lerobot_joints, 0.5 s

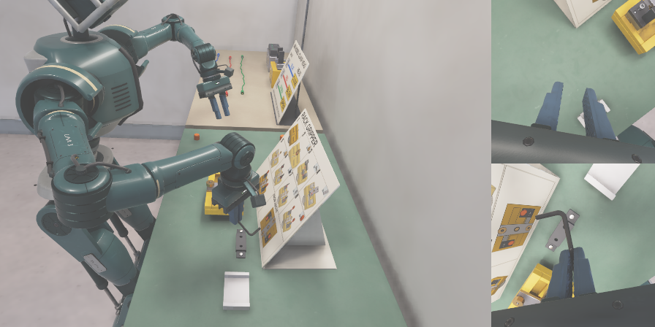R joints 80 65 -85 106 -89 81 84, 441 -284 133, 2 16 -99, -68 -73 -13, 4. L joints 106 69 -106 135 -98 64 18, 385 196 191, 31 -25 -92, -75 -65 -8, 26. Torso joints 422. Base. Camera 435 -957 705, 3 85 -53, 100 -1 5
{"right_j1.pos": 80.4, "right_j2.pos": 64.5, "right_j3.pos": -85.1, "right_j4.pos": 106.2, "right_j5.pos": -89.0, "right_j6.pos": 80.7, "right_j7.pos": 83.5, "right_grip.pos": 4, "left_j1.pos": 105.7, "left_j2.pos": 68.8, "left_j3.pos": -106.2, "left_j4.pos": 134.9, "left_j5.pos": -98.4, "left_j6.pos": 64.0, "left_j7.pos": 18.2, "left_grip.pos": 24, "t1.pos": 421.6, "forward.pos": 0.0, "left.pos": 0.0, "turn_left.pos": 0.0}

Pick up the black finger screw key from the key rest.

{"right_j1.pos": 80.6, "right_j2.pos": 64.2, "right_j3.pos": -83.0, "right_j4.pos": 106.4, "right_j5.pos": -79.0, "right_j6.pos": 73.9, "right_j7.pos": 65.1, "right_grip.pos": 0, "left_j1.pos": 108.1, "left_j2.pos": 63.6, "left_j3.pos": -102.2, "left_j4.pos": 126.7, "left_j5.pos": -84.0, "left_j6.pos": 68.6, "left_j7.pos": -8.4, "left_grip.pos": 24, "t1.pos": 421.1, "forward.pos": 0.0, "left.pos": 0.0, "turn_left.pos": 0.0}
